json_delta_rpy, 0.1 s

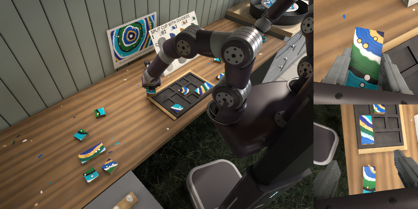R 410 -104 237, 3 55 -84, 85 43 31, 94. L 468 362 101, 56 -11 -82, -22 -98 -2, 50. Base. Camera -324 579 844, 64 -20 -74, -31 -95 -1

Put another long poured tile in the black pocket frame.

{"left": {"position": {"x": -0.2, "y": -6.6, "z": -1.5}, "rotation": {"roll": -0.2, "pitch": 0.1, "yaw": -3.9}, "grip": 0.43}}
